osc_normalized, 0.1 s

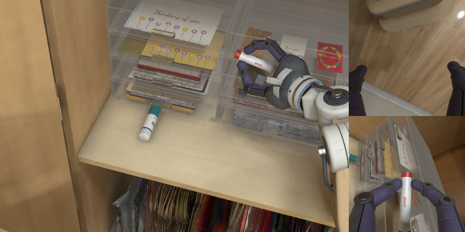R 298 -593 1571, 97 3 -26, 24 -52 82, 12, tips 0 -15 146, 0 13 146. L 37 289 695, 9 0 -100, -97 21 -9, 126, tips 0 74 146, 0 -74 147. Camera -314 -85 2241, 59 -35 -73, -48 -88 3

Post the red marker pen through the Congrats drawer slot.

[0.015, -0.025, -0.032, 0.057, -0.005, 0.013, 0.99, 0.000, 0.000, 0.000, 0.000, 0.000, 0.000, 0.001, -0.002, 0.001, 0.000, 0.000, 0.000, -1.00, 0.000, 0.000, 0.000, 0.000, 0.000, 0.000]
